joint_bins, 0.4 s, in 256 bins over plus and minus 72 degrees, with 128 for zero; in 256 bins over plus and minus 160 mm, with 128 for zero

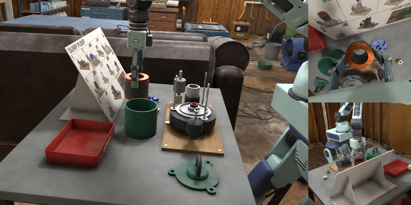R joints 8 50 -39 80 33 61 -42, 525 -310 124, 0 0 -100, -18 -98 0, 91. Torso joints 373. Base. Camera 572 711 481, -10 -91 -40, -99 9 5

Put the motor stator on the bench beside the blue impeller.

131 136 134 130 132 118 126 148 128 128 128 128
